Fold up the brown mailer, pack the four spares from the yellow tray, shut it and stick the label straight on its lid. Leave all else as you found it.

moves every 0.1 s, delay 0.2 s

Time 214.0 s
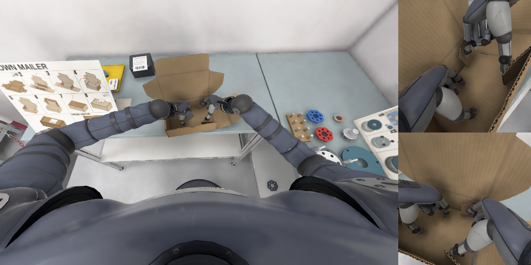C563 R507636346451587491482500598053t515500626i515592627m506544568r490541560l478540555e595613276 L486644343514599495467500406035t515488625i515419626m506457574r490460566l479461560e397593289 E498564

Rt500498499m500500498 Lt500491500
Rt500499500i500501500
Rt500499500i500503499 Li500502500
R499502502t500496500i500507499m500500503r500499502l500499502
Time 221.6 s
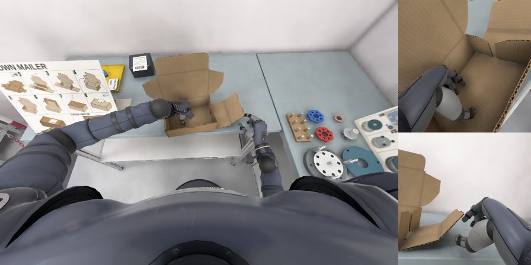C563 R552636334454544577527425560018t515523624i515570626m506544574r491540565l479540559e559620207 L486644343513599495467500406033t515486624i515420625m506457574r490460566l479461560e398593289 E498564

Lt503514500i500498500
R499502503500501501500
R497503506500501504500e497502504
R495505509501501508500t500497500i500504499e495504509 Lt503515500
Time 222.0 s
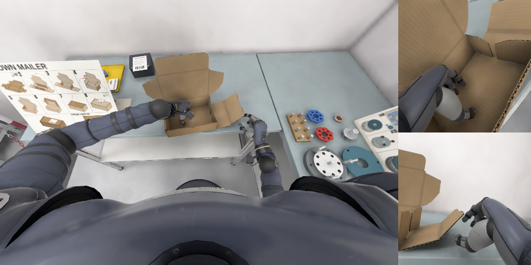C563 R552637335454544577529425559018t515523624i515570626m506544574r491540565l479540559e558620208 L486644343513599496467500406033t515486624i515420625m506457574r490460566l479461560e398593288 E498564

R494507513502502511500e489506513 Lt502515501
R492508515502503511500t500496500i500504500e485507515 Li499497501
R491507514502503509500e485505514
R491504510503502505500t500496500i500504500e488503511 Li500499500
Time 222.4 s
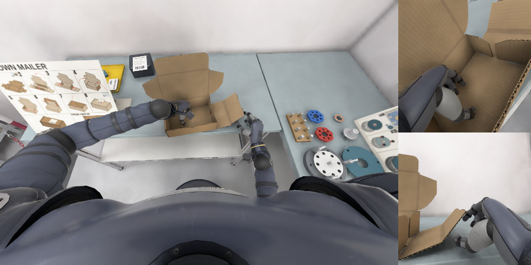C563 R549639340451534580542429556024t515520624i515574625m506544574r491540565l479540559e554623213 L486644343513599495467500406034t515486625i515418626m506457574r490460566l479461560e398593288 E498564

R491501505503501499500i500503500e492502506
R492499502503500495500t500495500i500505500e497501502
R494497501503500493500i500503500e501500500 Li500501500
R494496500504501492500t500495500i500505500e502499499
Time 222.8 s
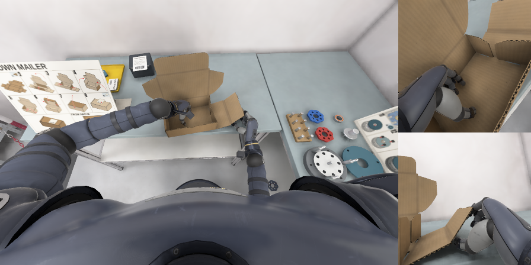C563 R546639342452531582542426552029t515517624i515577625m506544574r491540565l479540559e550624216 L486644343513599495467500406034t515486625i515418626m506457574r490460566l479461560e398593289 E498564

R494497499504501493500i500503500e501500498 Lt503515499
R494497499503500494500t500495500i500505500e501500499
R494497500502500495500e501500499
R494496500503499494500t500495500i500505500e504500499 Li500502500
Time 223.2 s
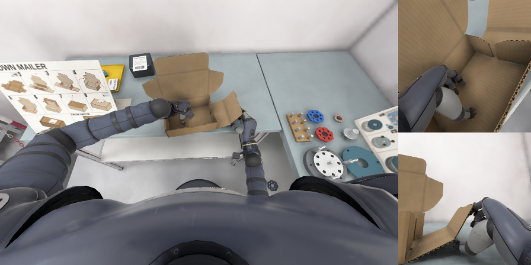C563 R544638341456531584534419548036t515512624i515582625m506544574r491540565l479540559e551623215 L486644343513599495467500406035t515487624i515418626m506457574r490460566l479461560e398593289 E498564

R492495500504498492500e509500500
R490494500504498491500t500496500i500504500e512500500 Lt502513500i500502499
R489493500504497492500i500502500e515501500
R488491498506496492500t501500500i500499500e514501500 Lt503512500
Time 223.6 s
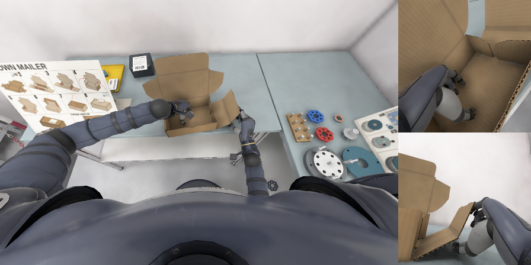C564 R540635341458531585524413544044t515507624i515587625m506544574r491540565l479540559e554623215 L486644343513599496467500406035t515488624i515419625m506457574r490460566l479461560e398593288 E498564

R488489497507495492500t500501500
R487488497508493492500t500504500i500496500 Lt502512500
R485489498510491490500t500512500i501489500m500500498r500500499l500500499
R484491498510490488500t501510500i501491500 Lt502511501i500501501
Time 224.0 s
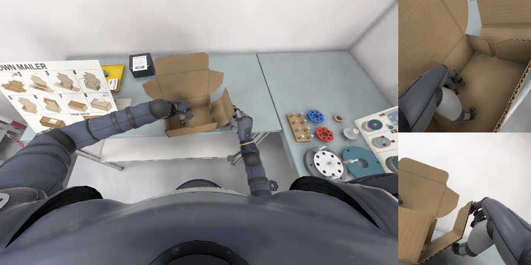C563 R534629339454527585507406534042t515508624i515585625m506544574r491540565l479540559e560624215 L486644343513599495467500406034t515487623i515419625m506457574r490460566l479461560e398593288 E498564

R485492498509489488500t500504500i500498500m500500499 Lt503510501
R488494499507491491500t501495500i500506500m500500501r500500501l500500501
R493497500504494494500t500493500i499508500m500500502 Lt503509501
R496499501502497497500t502494500
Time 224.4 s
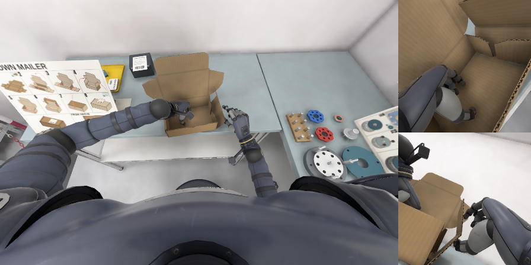C563 R528626338447525581489403522035t514512624i515581625m506544573r491540565l479540559e567624219 L486644343513599496467501406033t515487623i515420625m506457574r490460566l479461560e398593288 E498564

Rt502496500 L498517494499500500500
Rt502497500i500501500 Lt503509501i501500500
Rt502498500 L498517495
Rt502499500
Rt502500500 L498517495
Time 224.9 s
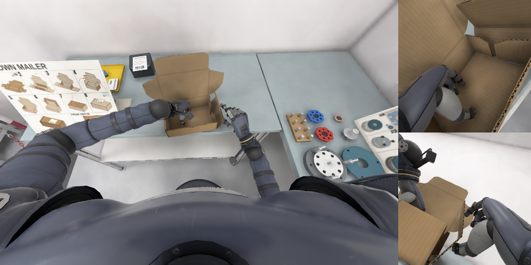C563 R528626338446524580486403520045t514505624i515586625m506544574r491540566l479540559e569624220 L486644343513599496467500406033t516486624i515419625m506457574r490460566l479461560e398593288 E498564

R499501501t502501500
R499500500 Li500500501
Rt503502501 Lt502509501i499500500
hold
Rt503503501
hold
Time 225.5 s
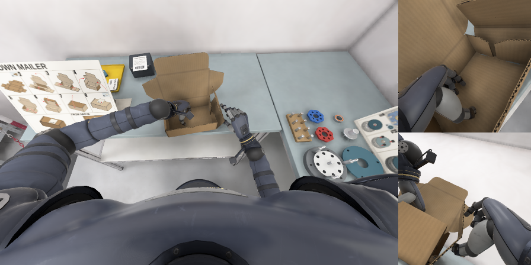C563 R528626338446524580486403520045t515505624i515586625m506544574r491540566l479540559e569624220 L486644343513599496467501406033t515486624i515419626m506457574r490460566l479461560e398593288 E498564

Rt501500500i500499500
R496501501500498497500t501507500i501492500m500500498r500500499l500500499
R493501501502495494500t501511500i501488500m500500497r500500498l500500498 Li501500500
R489501501503490489500t501507500i501493500m500500498e529498514
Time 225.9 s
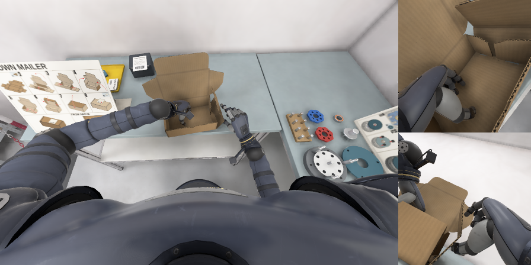C563 R527626338446525580486403520044t515506625i515586625m506544574r491540566l479540559e569624220 L486644343513599496466500406033t515486624i515419625m506457574r490460566l479461560e398593288 E498564

R486500501503486484500t501499500i500505500m500500501r499500500l501500500e541496522
R485500501503485482500t500492499i499513500r499500502l500500501e543493527 Lt502510501
R485501501502485483500t501497500i499507500m500500502r500500502e542490530 Li500501500
R488503502500487485500t502496500i500504500l500500501 Lt502510501
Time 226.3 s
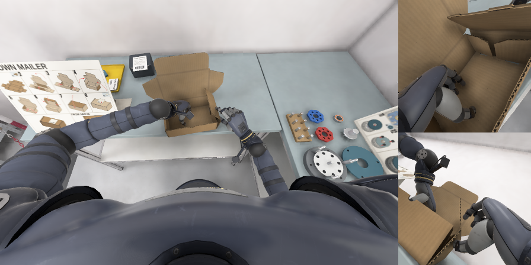C563 R522626337439533572464407511037t514510625i516581625m506544573r490540564l479540558e585623229 L486644343513599495467500406033t515486624i515419625m506457574r490460566l479461560e398593288 E498564

R493504502498490486500t502501500i500499500
R495504503498492486500t502509500i501492500m500500499r500500499l501500500 Li500501501
R495504503498492484500m500500497r500500498l500500498
R494504503497491481500 Lt502511501
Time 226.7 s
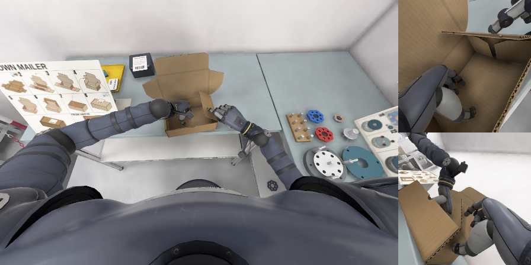C563 R517628337437549560440420502043t514507624i515586625m506544574r490540566l479540559e600617241 L486644343513599495467500406033t515486624i515419625m506457574r490460566l479461560e398593288 E498564

R493504504496491478500t501509500i500494500r500501498e541461553
R493505504496492477500t501509500i500495500e535455557
R494506504497493478500t501509500i500495500e522458552
R495506503498495479500t501508499e509469542 Li501500500
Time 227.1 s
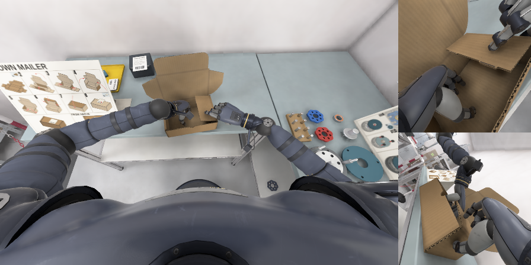C563 R515630337447568550420440497035t514512624i515579625m506544571r490541564l478540557e616601263 L486644343513599496467501406033t515486624i515420626m506457574r490460566l479461560e397593288 E498564

R495507503498497479500t501509499i501494499e498485530 Li501500499
R495507503498498479500t500508499i500494499
R496507504498498480500t500508499i501494499 Li500500499
R497507504498498482500 Lt502512500
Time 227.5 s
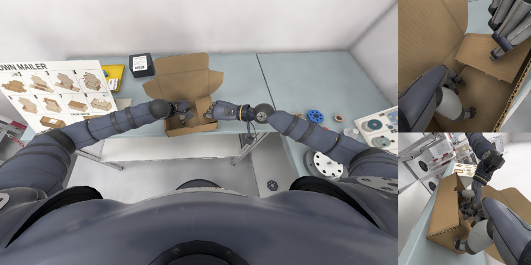C563 R515633338469583546405469492027t515517624i515575625m506544571r490541563l478540557e617592277 L486644343513599496467500406032t515486624i515420625m506457574r490460566l479461560e398593289 E498564

R497506503499499485500t500507500i501495500m500500499 Li499499500
R498504502499500491500i500495500r500500499l501500499
R498503502499500496500t500506500
Rt500507499i500494499m500500499r500500498 Li500499501
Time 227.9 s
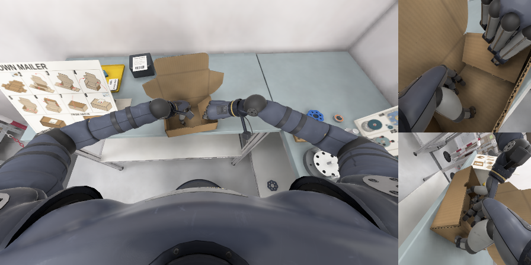C563 R515634338489589545401492491022t515521624i516571625m506544571r490541563l478540557e613593283 L486644343513599495466500406032t515486624i515420625m506457574r490460566l479461560e398593289 E498564

Rt500509499i501493499m500500497r500500498l500501498
Rr500500497
Rt499507499i500496500m500500497l500500498
Rt499505499i499498500m500500498r499501498l500501498 Lt502513500
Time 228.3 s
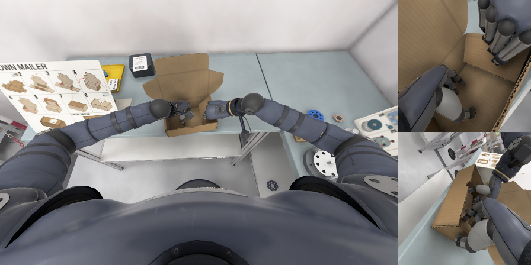C563 R515635339491589545401494491019t515522624i516569625m506544568r490541561l479540555e612593284 L486644343513599496467500406032t515486624i515420626m506457574r490460566l479461560e398593288 E498564

R498503501499499499500t500503500i500499500m500500499l500500499
R498504502499499497500t500501500m500500501r500500501l500500501 Lt502513501i500498500
R497504503499499493500i501499500
R498505503500498488500t500501500
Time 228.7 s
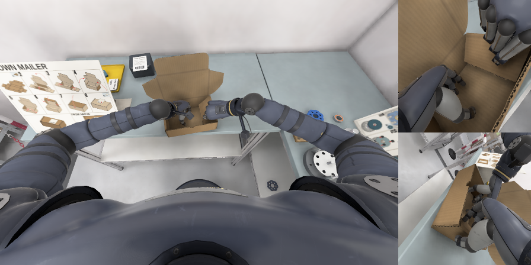C563 R515635339493589545401497490020t515522625i516570625m506544567r490541559l478541554e612593285 L486644343513599496467501406032t515486624i515420626m506457574r490460566l479461560e398593288 E498564

R498507503500497484500t501508498i500495499m500500507r500499506l501499505 Li500498500
R499507503499497482500t501509498i500494499m500500505r500499504l501499504
R501505503499497483500m500500503l500499502
R503503503t500507499i500495499m500500499r500501499l500500499
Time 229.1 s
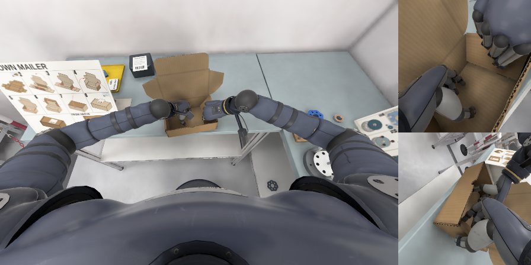C563 R516636339508589545402515487017t515524624i516568625m506543571r490540563l479540557e605593292 L486644343513599495467500406033t515486624i515419626m506457574r490460566l479461560e398593289 E498564

R505502503499500498500t500507499i501494499m500500498
R506502503499501501500t500507499i501492498r500501498l500501498 Lt502514500
R504501503500501502500t500506499i501490498
R503501502t500504499m500500499 Lt501514500
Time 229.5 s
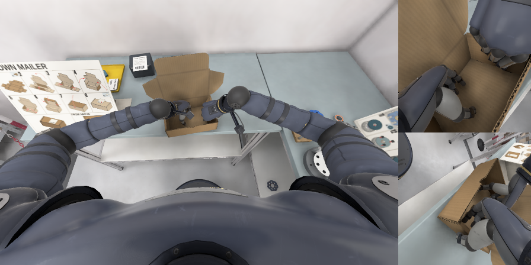C563 R518637340517588544404525486010t515531623i516567625m506544571r490541563l479539557e604593294 L486644343513599495466500406033t515486624i515419626m506457574r490460566l479461560e398593289 E498564

R502501502t500504499i502488497
Rt500505499i502487497m500500499r500500499
R502501502499500501500t500507499i502485496 Lt501514500
R502501502499500503500t500508498i502484495m500500499l501500499
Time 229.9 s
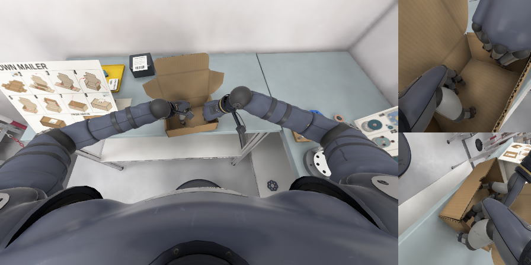C563 R518637340516588545404524486008t515532623i516567625m507544570r490541562l478540556e605593293 L487644343513599495466500406033t515486624i515419626m506457574r490460566l479461560e398593288 E498564

R503501503499500506500t500510498i502482495
R503500503498500510500t501511497i503481494m500500499r499500499 Lt500514500
R504499503497500512500t501512497i503480494
R504499503497500513500t501514495i503480493m500500499l500500499 Lt500515500
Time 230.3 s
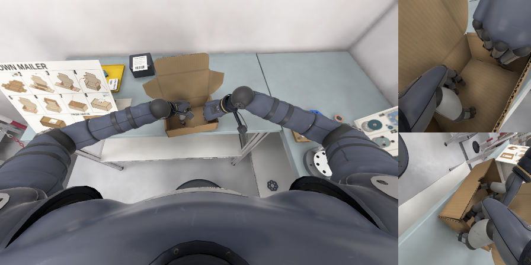C563 R518637340507590543402515485006t515533623i515565625m507544569r490541561l479540555e608592290 L487644343513599495466500406033t515486624i515419625m506457574r490460566l479461560e398593288 E498564

R503499502498501513500t501514495i503478492
R503499502498501511500t501516495i503478492r500501499
R502499503499500508500t502516494i504477491m500500499
R502499503500500504500t502517494i504476491
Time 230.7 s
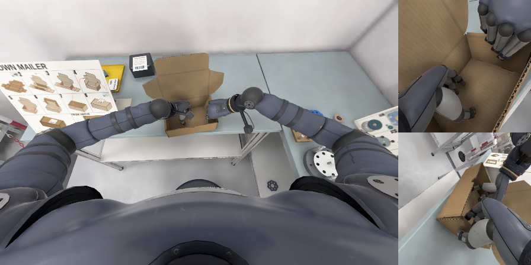C563 R519636340493591540401499486004t515534623i516564625m507544568r490541561l478540555e613592285 L486644343513599495467500406033t515486624i515420625m506457574r490460566l479461560e398593288 E498564

Rt502518493i504475490r500500499 Lt500515500
Rt502519493i504474489l500501499 Li499497500
Rt502520492i505473488m500501499 Lt499515500
R501499503500500501500
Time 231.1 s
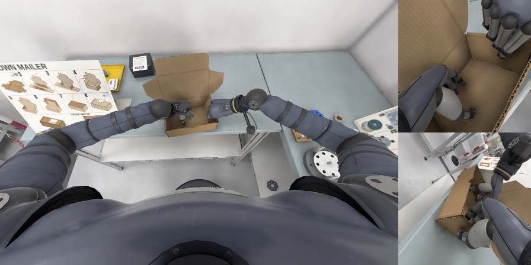C563 R519636340488591539401494485004t515535623i515563625m507544567r490542560l478540554e614591284 L487644343513599495467500406033t515486624i515420625m506457574r490460566l479461560e398593288 E498564

R501499503499500503500t503522491i506471487r500501499
R502499503499500505500i506470486
R502499502499501509500t503524490l501500499 Li501497500
R503498503498501512500i506469485m500500499
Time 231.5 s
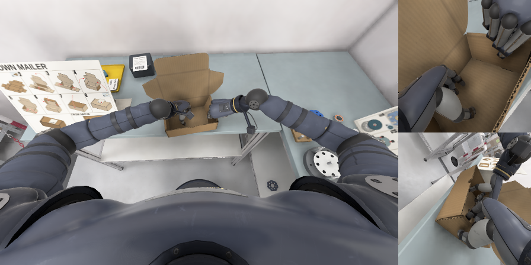C563 R519636340485591538402490485003t514535623i515563625m507545566r490542559l478541553e614591283 L487644343513599495467500406033t515486624i514419625m506457574r490460566l479461560e398593288 E498564

R503498503498500514500t504525489i506468484r500500499
R503498503498500514500t504526488i506467483
R503498503498501513500 Li500499500
R503498503498501512500t505527488i506466482
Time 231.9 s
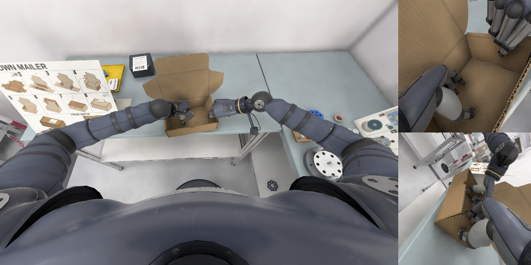C563 R519636340468588535405471486003t514536623i517562625m507544565r490542558l479541553e617592278 L486644343513599495467500406034t515486624i515418625m506457574r490460566l479461560e398593288 E498564

R502498502499500508500t505527487i506464480m500500499r500500499
R501497502500500505500 Li500500499
Rt506529486i507464479l500501499
hold
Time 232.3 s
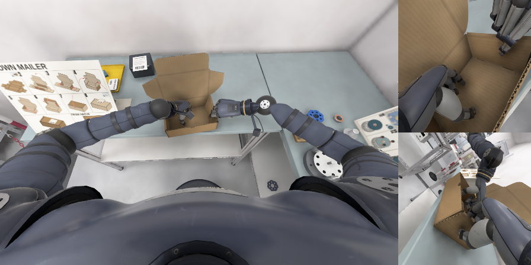C563 R519636340459585533409461487001t514537622i516561625m507544564r490542558l479541552e617595275 L487644343513599495467500406034t515486624i515418625m506457574r490460566l479461560e398593288 E498564

Rt505533483i507466479r500501499 Li500501501
Rt506534482i507466479m500501499
hold
hold
R499498502500500497500 Li500501500
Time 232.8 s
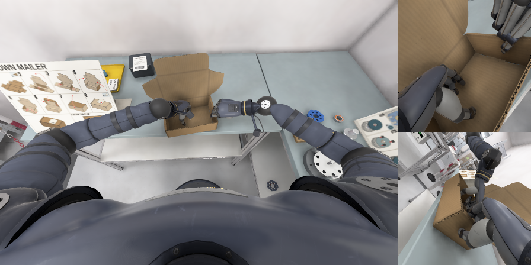C564 R519636340458584533409460487000t515538622i517556624m507545563r490543557l478542551e616595274 L486644343513599495467500406034t515487624i515419625m506457574r490460566l479461560e398593288 E498564

R498499502501500493500 Lt500513500
R497500501503500487500
R496501500503500483500
R496502501503500481500t505532484i506468481r500500499l500500499
